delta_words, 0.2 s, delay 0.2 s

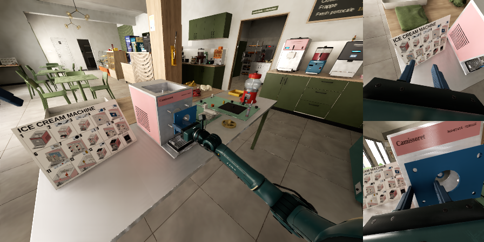R -12 331 544, -67 0 74, 74 0 67, 52. L -471 118 303, -13 77 63, 98 0 20, 43. Base. Camera 530, 0 50 86, 100 0 0

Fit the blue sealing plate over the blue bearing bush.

R left 17 away 18 tipaway 0 close 10 L right 0 B500500500
